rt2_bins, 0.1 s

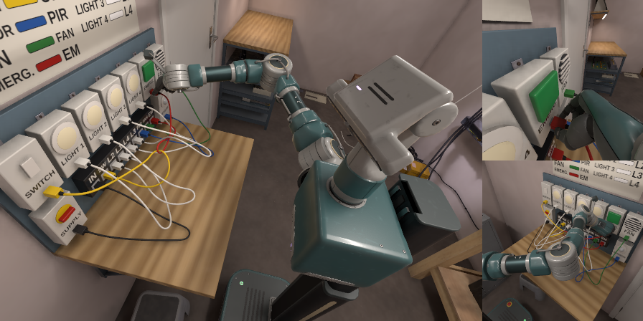R 667 -437 252, 63 -3 -77, 3 -100 6, 7, tips 14 33 124, 15 64 125, 7 45 63, -10 43 56, -22 42 51. Base. Camera 253 313 738, 3 -71 -71, -97 -19 15

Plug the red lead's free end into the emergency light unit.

0 130 130 128 128 128 128 255 128 128 128 128 127 127 128 128 128 128 128 128 128 128 128 128 128 128
